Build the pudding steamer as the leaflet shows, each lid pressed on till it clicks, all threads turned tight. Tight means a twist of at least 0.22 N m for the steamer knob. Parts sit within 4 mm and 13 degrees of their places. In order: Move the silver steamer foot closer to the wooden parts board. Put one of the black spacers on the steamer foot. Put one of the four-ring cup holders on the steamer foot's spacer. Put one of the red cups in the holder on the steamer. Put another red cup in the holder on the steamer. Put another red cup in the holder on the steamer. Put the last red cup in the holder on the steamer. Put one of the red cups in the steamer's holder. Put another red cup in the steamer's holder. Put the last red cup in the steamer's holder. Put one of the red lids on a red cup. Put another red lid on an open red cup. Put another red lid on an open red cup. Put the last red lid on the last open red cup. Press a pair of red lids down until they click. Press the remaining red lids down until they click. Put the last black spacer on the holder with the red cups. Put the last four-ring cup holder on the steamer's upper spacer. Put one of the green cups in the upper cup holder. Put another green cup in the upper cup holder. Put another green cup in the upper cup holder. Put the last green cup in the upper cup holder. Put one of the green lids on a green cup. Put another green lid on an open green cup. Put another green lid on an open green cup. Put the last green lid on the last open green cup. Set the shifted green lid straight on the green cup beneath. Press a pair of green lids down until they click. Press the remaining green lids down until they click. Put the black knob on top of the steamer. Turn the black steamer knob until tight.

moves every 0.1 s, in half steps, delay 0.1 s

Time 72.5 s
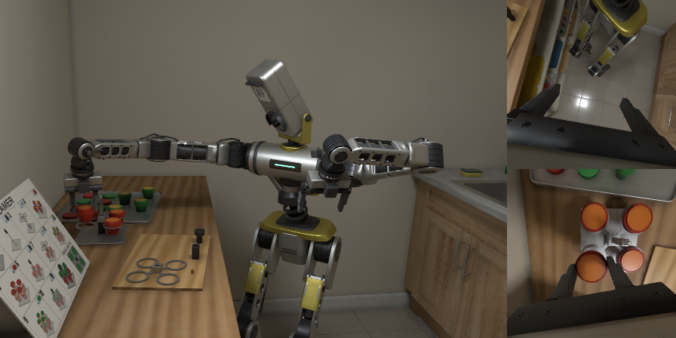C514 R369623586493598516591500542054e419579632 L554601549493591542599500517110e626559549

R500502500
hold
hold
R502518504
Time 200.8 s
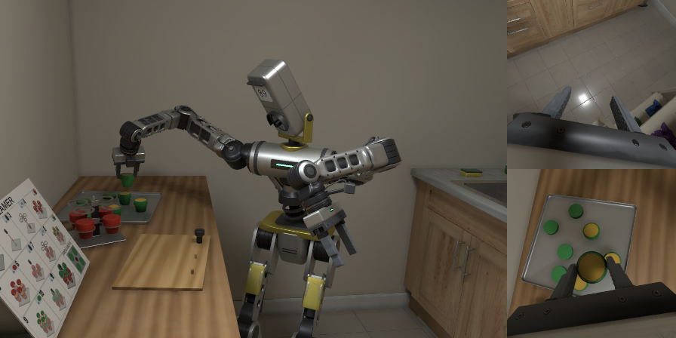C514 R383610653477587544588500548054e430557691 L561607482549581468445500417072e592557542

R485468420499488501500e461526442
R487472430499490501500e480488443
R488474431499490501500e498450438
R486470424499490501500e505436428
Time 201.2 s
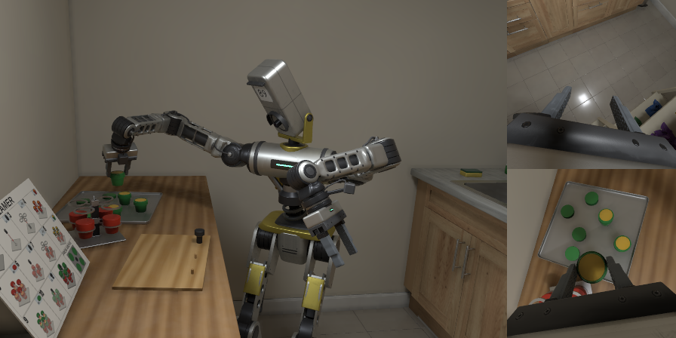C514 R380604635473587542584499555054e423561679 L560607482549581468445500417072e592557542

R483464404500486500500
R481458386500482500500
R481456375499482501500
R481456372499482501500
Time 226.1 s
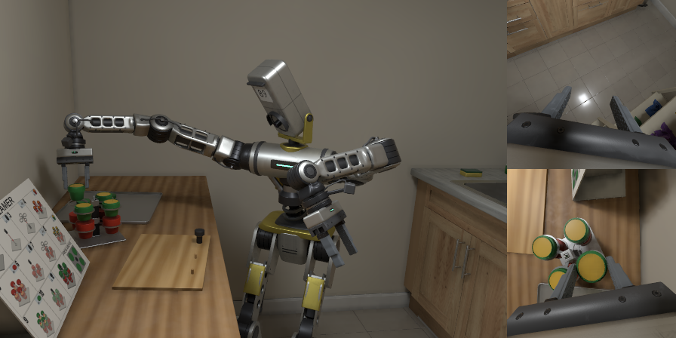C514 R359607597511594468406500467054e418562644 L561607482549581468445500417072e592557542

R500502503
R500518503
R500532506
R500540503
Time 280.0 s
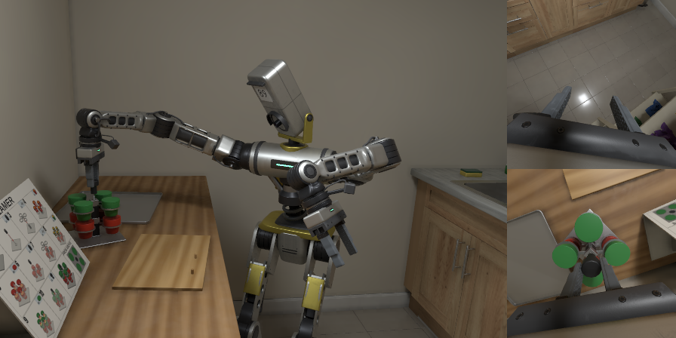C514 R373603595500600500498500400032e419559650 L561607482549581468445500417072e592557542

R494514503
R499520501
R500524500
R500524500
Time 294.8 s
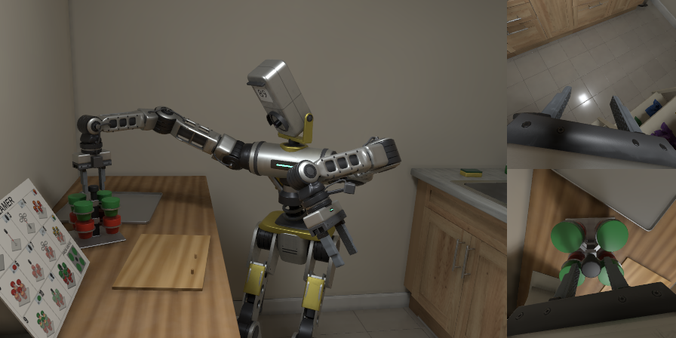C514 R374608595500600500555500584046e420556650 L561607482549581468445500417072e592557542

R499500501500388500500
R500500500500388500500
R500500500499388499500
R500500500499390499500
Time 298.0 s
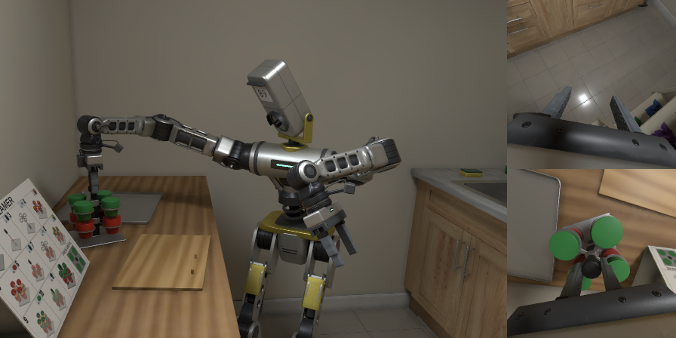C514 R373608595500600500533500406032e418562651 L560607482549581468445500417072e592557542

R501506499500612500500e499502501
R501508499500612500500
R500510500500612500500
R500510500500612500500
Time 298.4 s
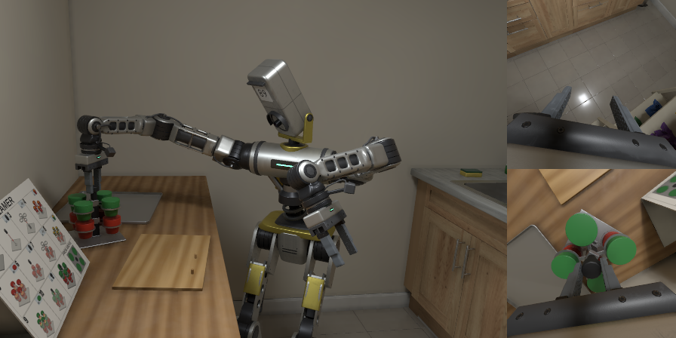C514 R373608595500600500464500407032e418562651 L561607482549581468445500417072e592557542

R500510500501614499500
R500510500501614499500e500502500
R500510500500612500500e497502500
R500510500501612499500e500504503
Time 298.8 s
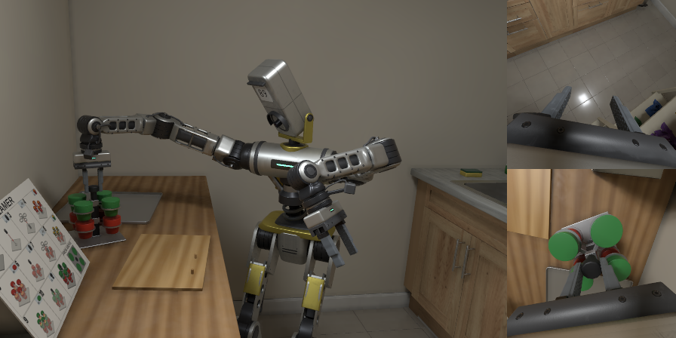C514 R373608595500600500407500463032e418560651 L561607482549581468445500417072e592557542

R500510500501612499500
R500510500501612499500
R501510499501612499500
R503510500501612499500
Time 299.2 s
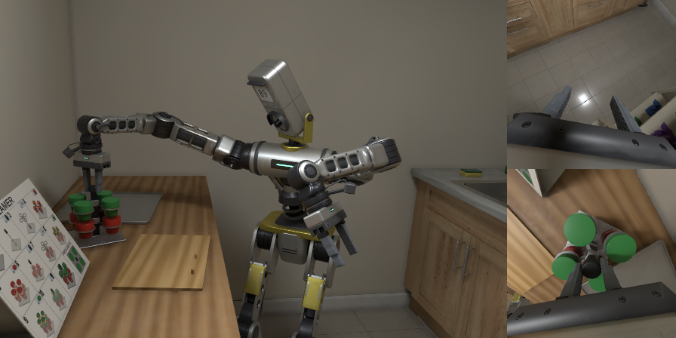C514 R373608595500600500414500551032e418559651 L561607482549581468445500417072e592557542

R503510500501612499500
R503510500501612499500e500498500
R503510500501612499500
R503510500501612499500
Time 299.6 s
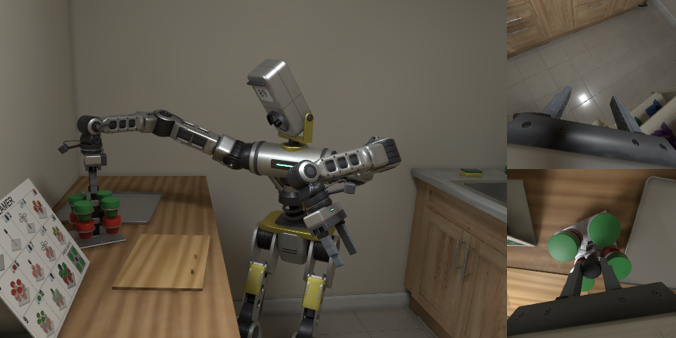C514 R373608595499600499469500595032e419558651 L561607482549581468445500417072e592557542

R503510500501612499500
R503510500501612499500e501498499
R501508499501612499500e501500499
R501508499501614499500
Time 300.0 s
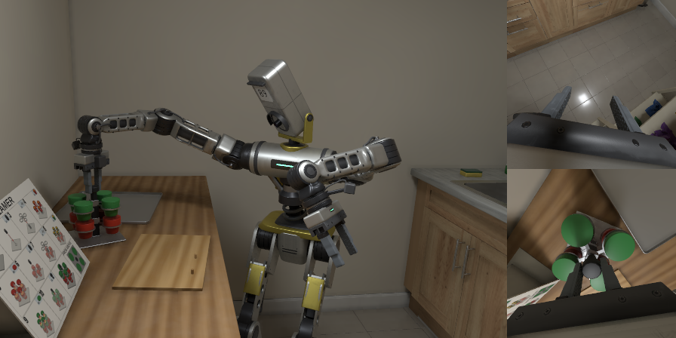C514 R373608595499600500548501588032e420556651 L561607482549581468445500417072e592557542

R501508499501614499500
R501508499501612499500
R501508499501612499500
R501508499501612499500
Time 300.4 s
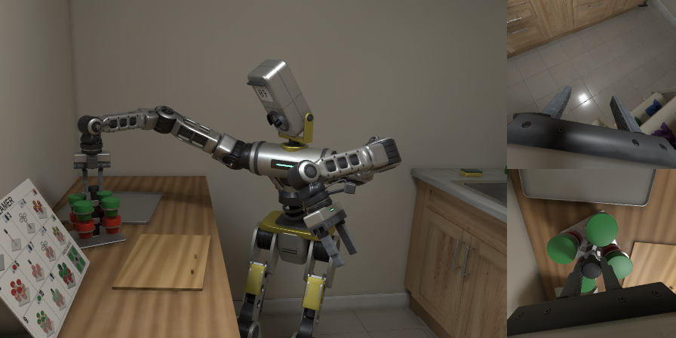C514 R373608595499600500597501525032e421554650 L561607482549581468445500417072e592557542

R501508499500604497500e503496497
R501508499499566499500e497502500
R501508499499526499500
hold
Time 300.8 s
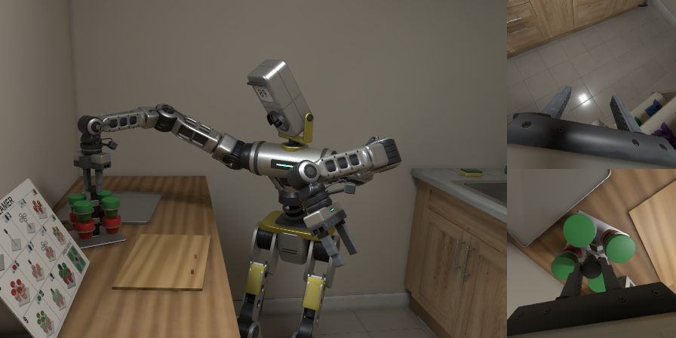C514 R373608595499600500594501466032e421553649 L561607482549581468445500417072e592557542

hold
R501508499500500497514
hold
hold
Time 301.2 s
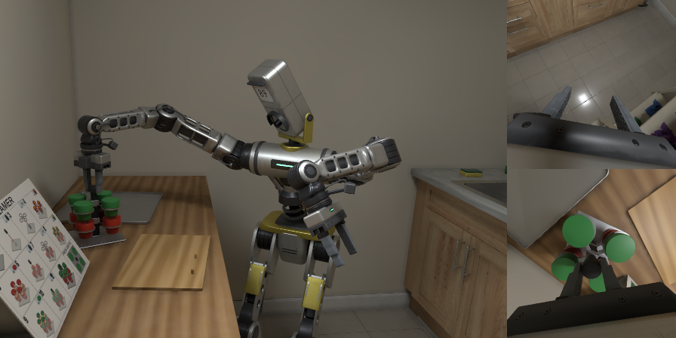C514 R374609595500600500594500465045e421553649 L561607482549581468445500417072e592557542

hold
R500500500500492500500
R500496500500454500500
R499492499500414500500
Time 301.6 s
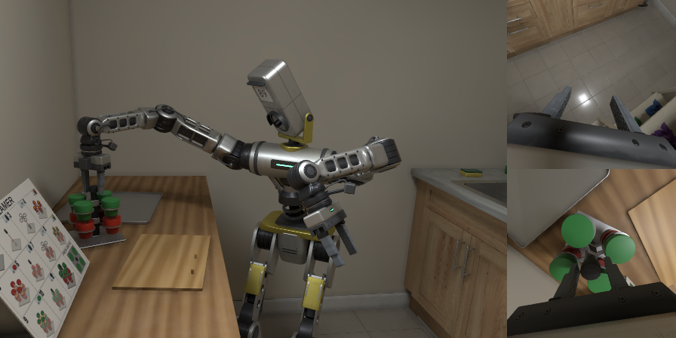C514 R374609595500600500596500471046e421553649 L561607482549581468445500417072e592557542

R500494500500392500500
R500500500499388499500
R500500500499388499500
R500500500499388501500e493512507
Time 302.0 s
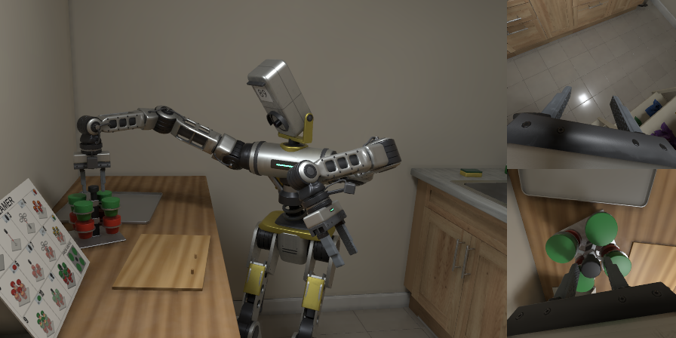C514 R374609595501600500589499546046e421554649 L561607482549581468445500417072e592557542

R500500500499388501500
R500502500500388500500
R500500500500388500500
R500500500500388500500
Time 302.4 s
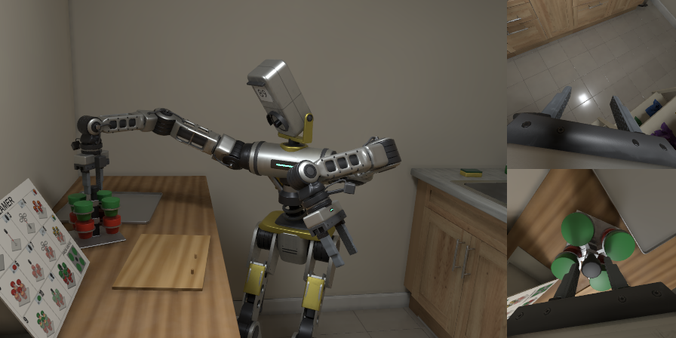C514 R374609595500600500527500596046e420556650 L561607482549581468445500417072e592557542

R500500500499388499500e494512503
R500500500499388499500
R499500501500388500500
R500500500500388500500
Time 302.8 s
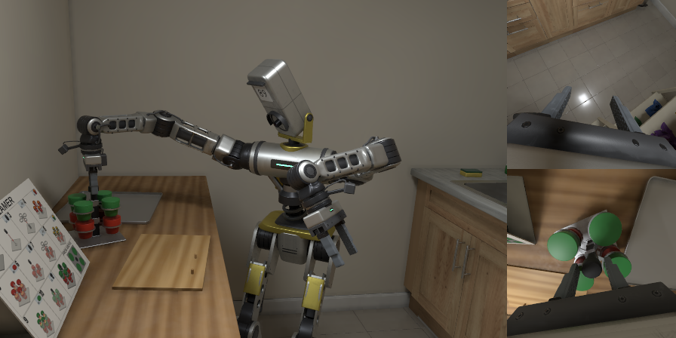C514 R373608595500600500448500586046e419558651 L560607482549581468445500417072e592557542

R501500499500388500500
R500500500499388499500e497512503
R500500500499388499500
R500502500499390499500
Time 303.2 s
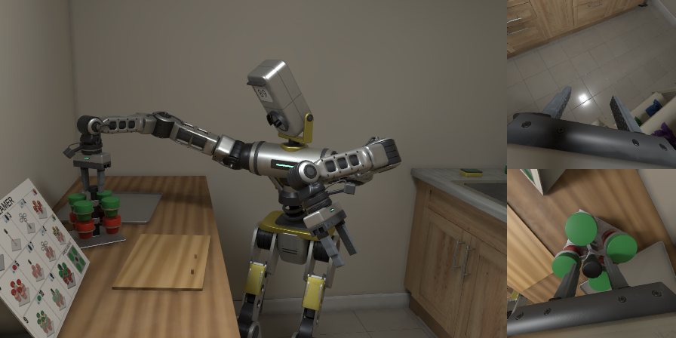C514 R374608595500600500402500521046e418559651 L561607482549581468445500417072e592557542

R500500500499388501500
R500500500500388500500
R500500500500388500500
R500500500499388499500e496510502
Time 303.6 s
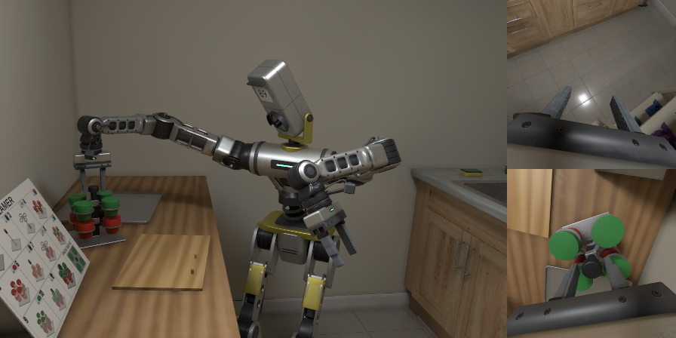C514 R374609595500600500424500435046e418560651 L561607482549581468445500417072e592557542

R500500500499388499500
R499500501500388500500
R500500500500388500500
R500500500500388500500
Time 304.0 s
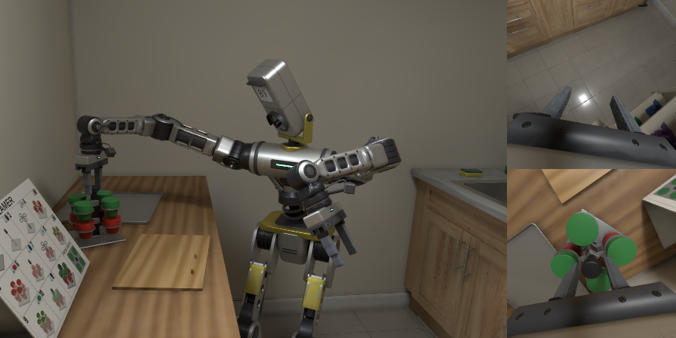C514 R374608595500600500496500400046e418562652 L561607482549581468445500417072e592557542

R500500500499388499500
R500500500499396499500e496510502
R500500500500434500500
hold
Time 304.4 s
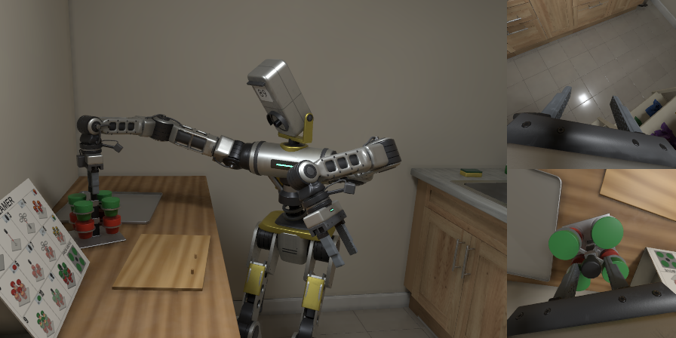C514 R373608595500600500558500418046e417563652 L561607482549581468445500417072e592557542

R500500500500496500500
hold
hold
R500500500500500500460
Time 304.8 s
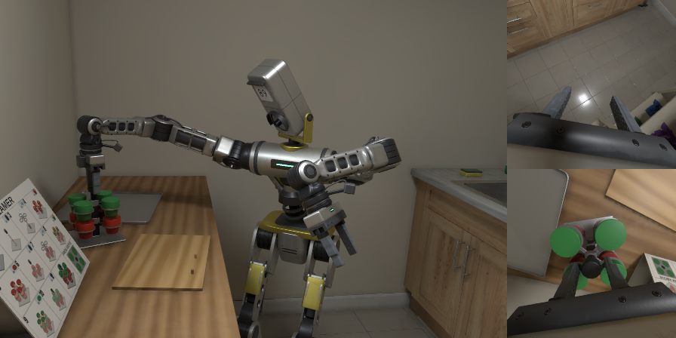C514 R373608595500600500562500421046e417563652 L561607482549581468445500417072e592557542

R500500500500500500460
R500500500500500500463
hold
R501500499500508500500
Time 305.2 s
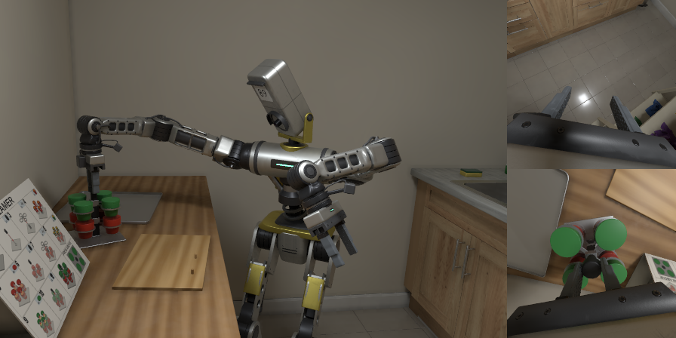C514 R373608595500600500562500421032e417563652 L561607482549581468445500417072e592557542

R501502499500546500500
R501504499500586500500
R501506499500608500500
R501508499500612500500
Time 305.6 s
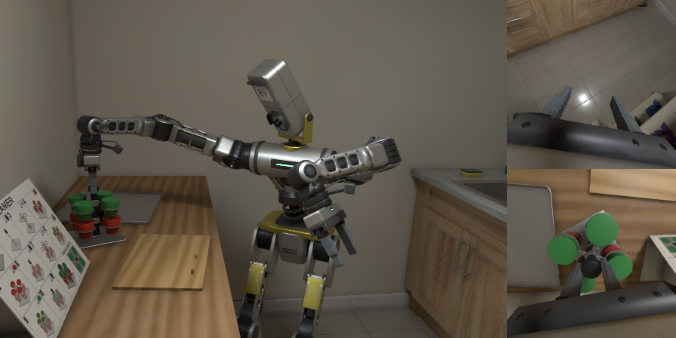C514 R373608595500600500525500403032e417562652 L561607482549581468445500417072e592557542

R500510500501612501500e500500500
R500510500501612499500e500504500
R500510500501612499500e500502500
R500510500501614499500
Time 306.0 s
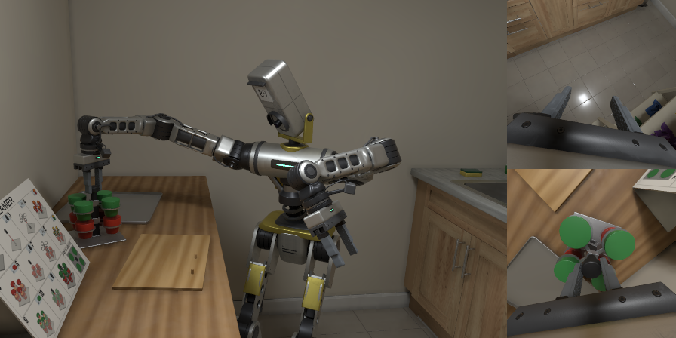C514 R373608595500600500446499416032e418562652 L561607482549581468445500417072e592557542

R500510500501614499500
R500510500501612499500
R500510500501612499500
R500510500501614499500e500502500
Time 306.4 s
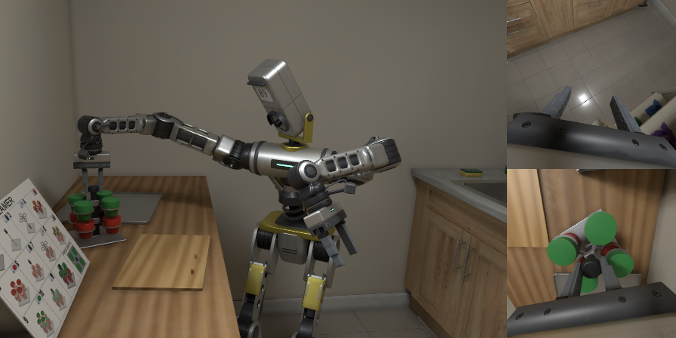C514 R373609595499600500402499481032e418560652 L561607482549581468445500417072e592557542

R501510499501614499500e499504499
R500510500501612499500
R501510499501612499500
R503510500501612499500
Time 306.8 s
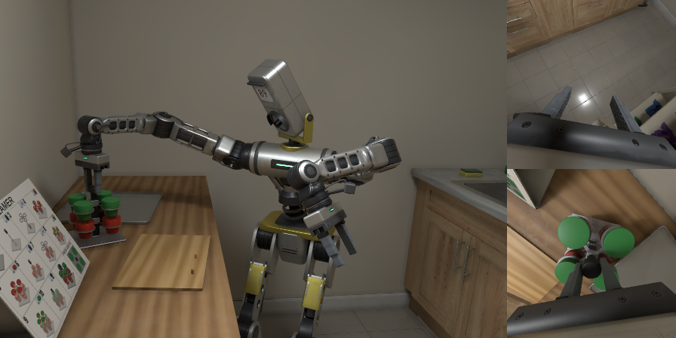C514 R373609595499600500419499559032e418560651 L561607482549581468445500417072e592557542

R503510500501612499500
R501510499501614499500e501502501
R501510499501614499500
R501510499501612499500
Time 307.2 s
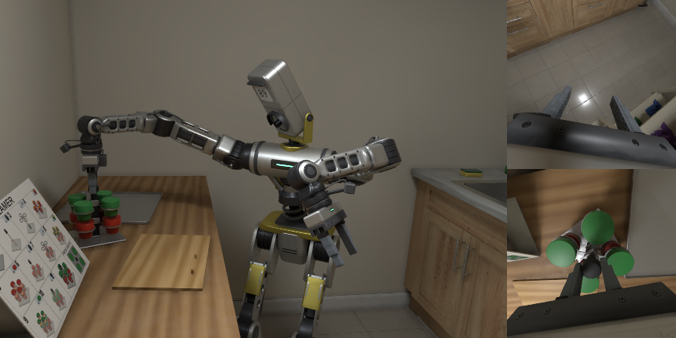C514 R373609595499600500488500599032e419558651 L561607482549581468445500417072e592557542

R501510499501612499500
R501510499501612499500
R501510499501614499500
R501510499500614500500
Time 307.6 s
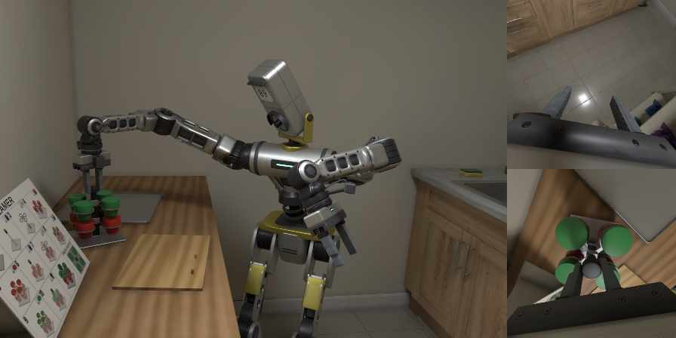C514 R373609595499600500564500577032e420556650 L561607482549581468445500417072e592557542

R501510499500612500500e500496500
R501510499501612499500e501498499
R501510499500612500500e501496499
R501510499500606500500
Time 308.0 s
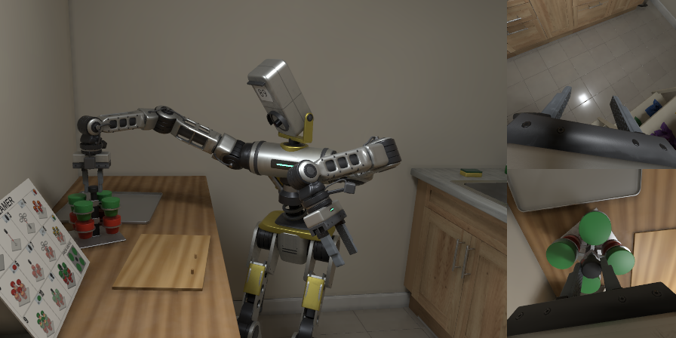C514 R373609595500600500600500505032e420554650 L561607482549581468445500417072e592557542

R501510499500568500500
hold
hold
hold
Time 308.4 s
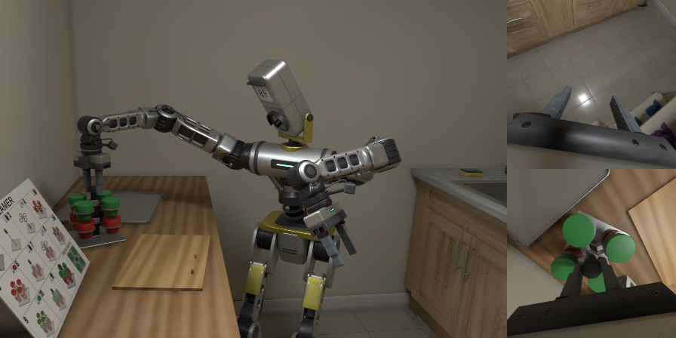C514 R373609595500600500594500466032e421553649 L561607482549581468445500417072e592557542

R501508499500500500514
hold
hold
R500502500500500500500
R500498500500476500500
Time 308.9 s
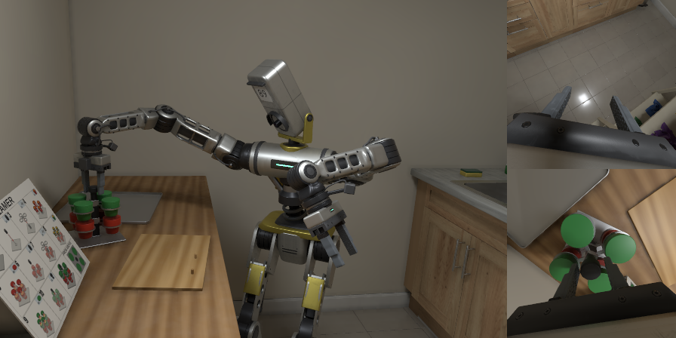C514 R374610595500600500594500466046e421553649 L561607482549581468445500416072e592557542

R500494500500430500500
R500494500500398500500
R499496501499388499500
R500500500499386499500
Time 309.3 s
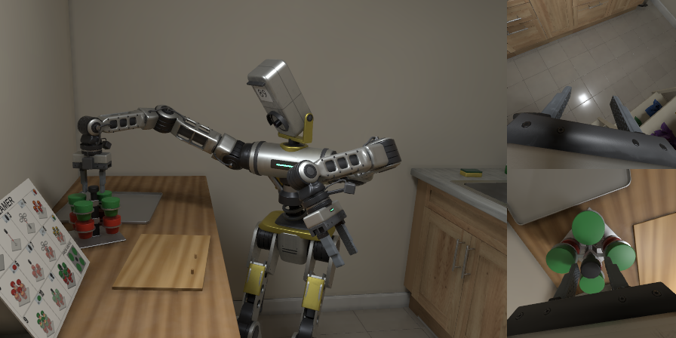C514 R374609595500600500600500508046e421554650 L561607482549581468445500417072e592557542

R500500500500386500500e493514504
R500500500500386500500
R500500500500386500500
R499500499500384500500
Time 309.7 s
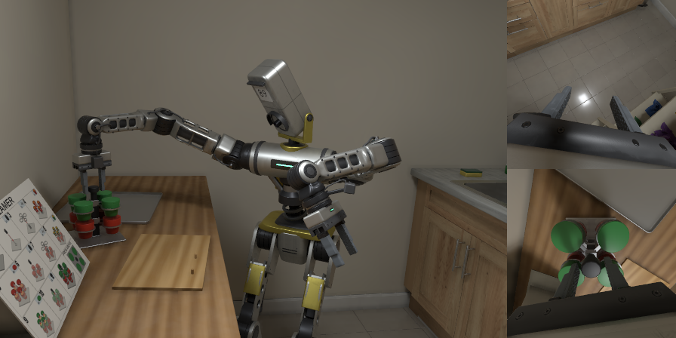C514 R374609595500600500561500579046e420556650 L561607482549581468445500417072e592557542

R500500500500384500500
R500502500499386499500
R500502500499386499500e495516506
R500500500500386500500
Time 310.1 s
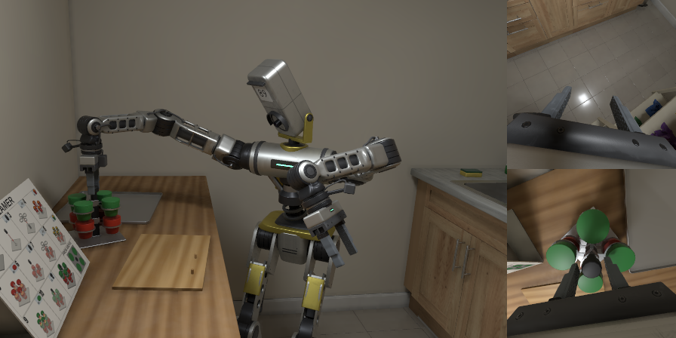C514 R374609595500600500482500598046e419557651 L561607482549581468445500417072e592557542

R500500500499386501500
R500500500499386499500
R500500500499386499500
R500500500500386500500
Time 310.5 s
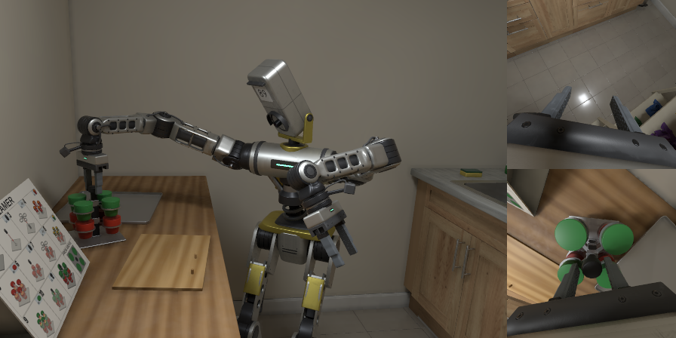C514 R374609595500600500415500552046e418559651 L561607482549581468445500417072e592557542

R500500500500384500500
R500500500500384500500e496510502
R500500500499386499500
R500500500499412499500
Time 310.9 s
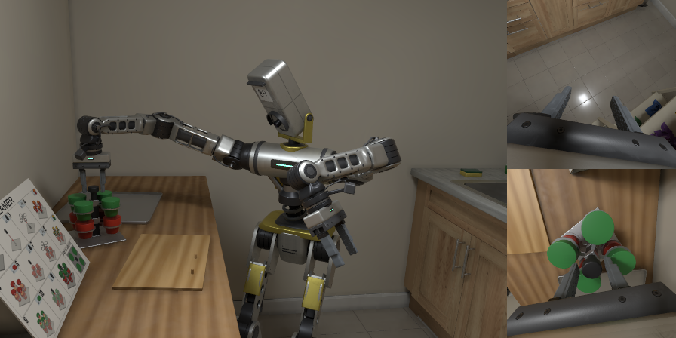C514 R374609595500600500404500471046e418560651 L561607482549581468445500417072e592557542

R500500500500456500500
hold
R500500500500498500500
hold
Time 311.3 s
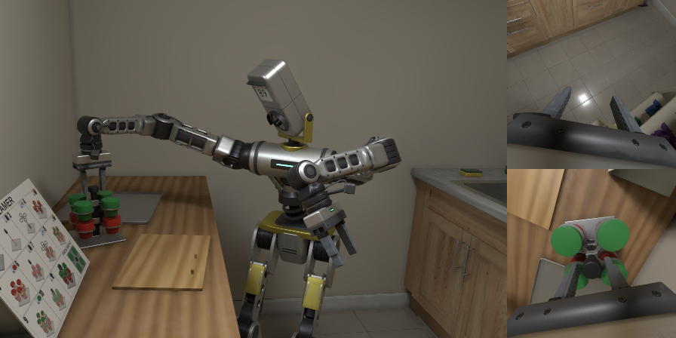C514 R374609595500600500423500436046e418561651 L561607482549581468445500417072e592557542

hold
R500500500500502500460
R500500500500500500460
R500500500500500500460
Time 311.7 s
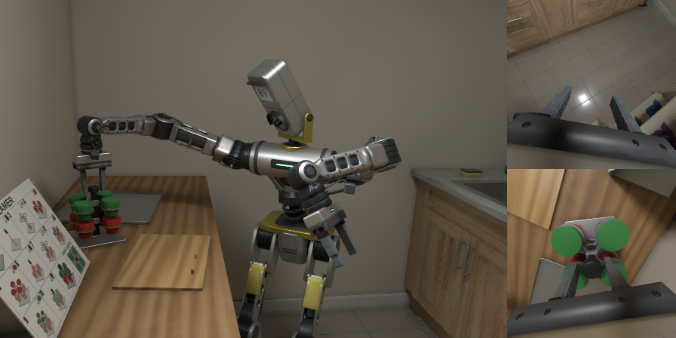C514 R374609595500600500423500436046e418561652 L561607482549581468445500417072e592557542

R500500500500500500490
R500502500500524500490
R500502500500568500490
R500504500500600500500
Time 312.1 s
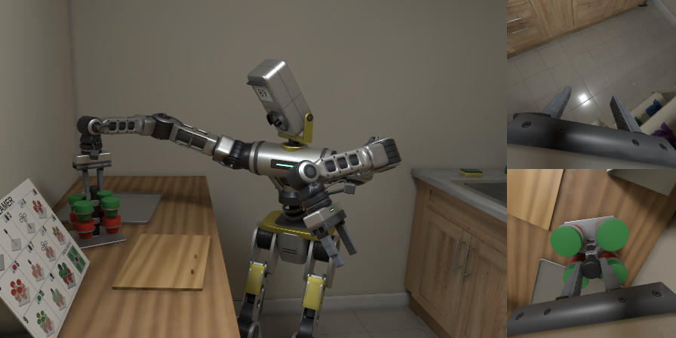C514 R373609595500600500419500441032e418561652 L561607482549581468445500417072e592557542

R500506500500610500500e500500500
R500508500500612500500
R500510500503612500500
R500510500503612500500
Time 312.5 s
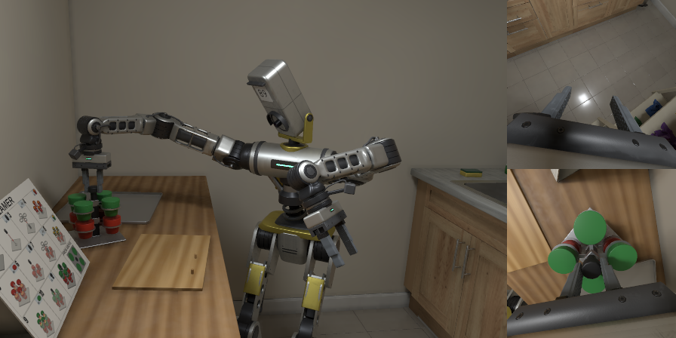C514 R373609595500600499401500513032e418560651 L561607482549581468445500417072e592557542

R501510501500612500500e499500504
R501510501500612500500e499502507
R501510501501612499500
R501510501501612499500
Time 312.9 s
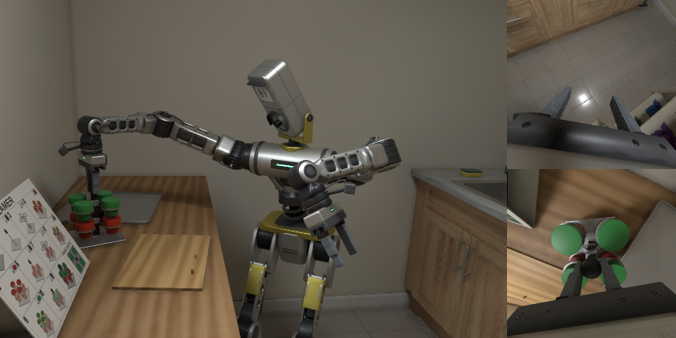C514 R373609595499600499442500581032e419559651 L561607482549581468445500417072e592557542

R501510501501612499500
R503510500501612499500e500498497
R503510500501612499500e500500497
R503510500501612499500e500498497
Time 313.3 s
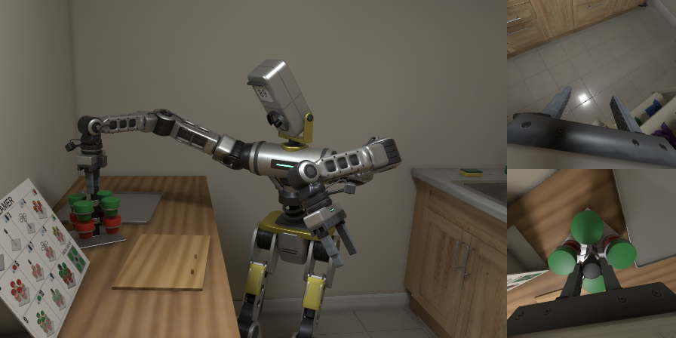C514 R373609595499600499530501596032e419557651 L561607482549581468445500417072e592557542

R503510500501612499500
R501510499500612497500
R501510499500612497500
R500510500501612499500
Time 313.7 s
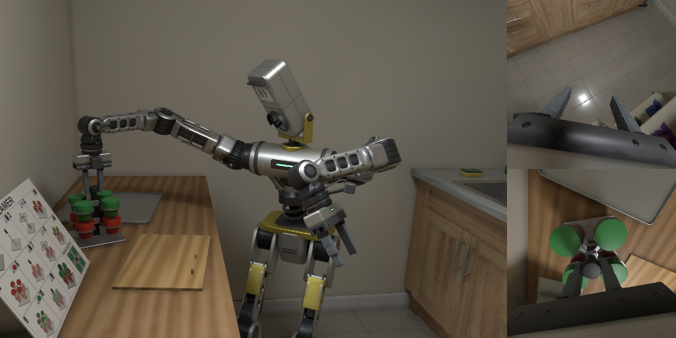C514 R373609595499600500585501553032e420556651 L561607482549581468445500417072e592557542

R500510500501614499500
R500508503501592499500e501498499
R500508503501550499500
hold
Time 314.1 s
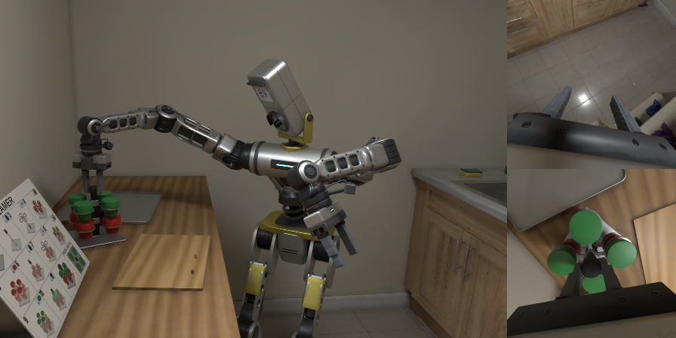C514 R373609595499600500598501479032e421554650 L561607482549581468445500417072e592557542

hold
hold
R501506501500502500514
hold
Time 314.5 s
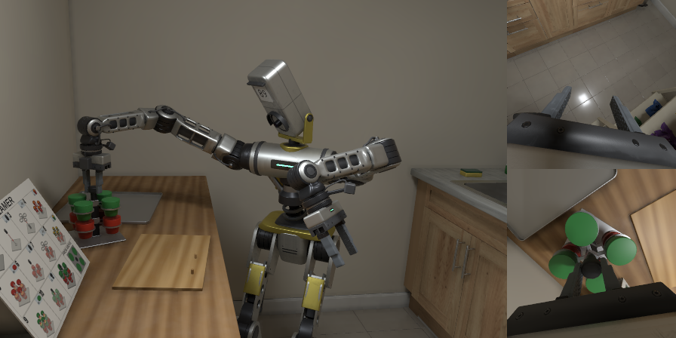C514 R373609595500600500597500476032e421554649 L561607482549581468445500417072e592557542

R500504500
hold
hold
hold
R500494500500452500500
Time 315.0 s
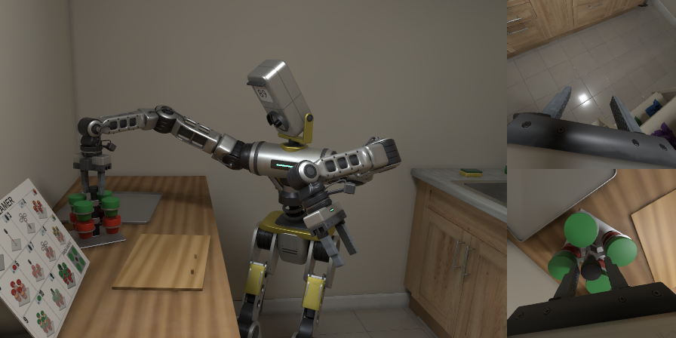C514 R373610595500600500597500475046e421554650 L561607482549581468445500417072e592557542

R500490500500406500500
R500494500500388500500
R500498500500394500500
R500500500500432500500
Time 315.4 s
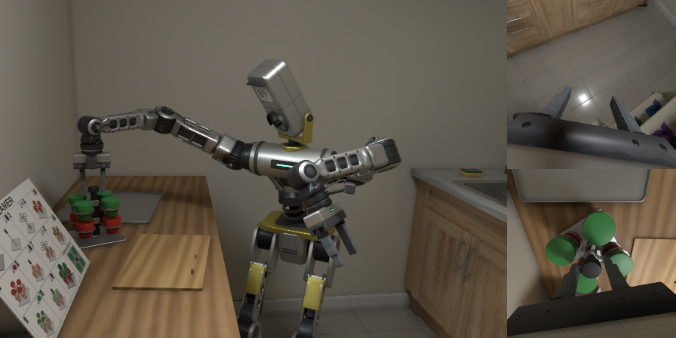C514 R374609595500600500593500537046e421555650 L561607482549581468445500417072e592557542

R500500500500474500500
hold
hold
R500500500500500500460
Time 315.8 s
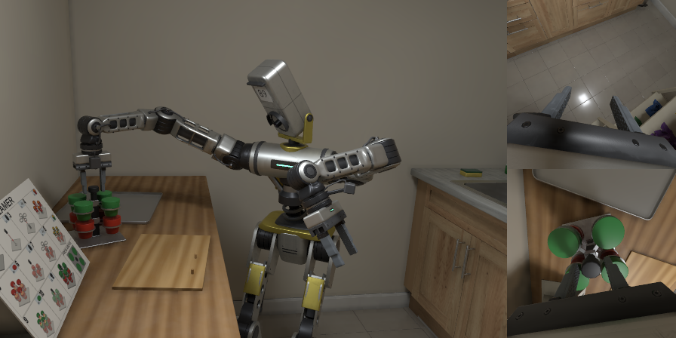C514 R374609595500600500583500556046e420555650 L561607482549581468445500417072e592557542

R500500500500500500460
R500500500500500500460
R500500500500500500490
R500500500500508500490
R500504500500548500490e499502499
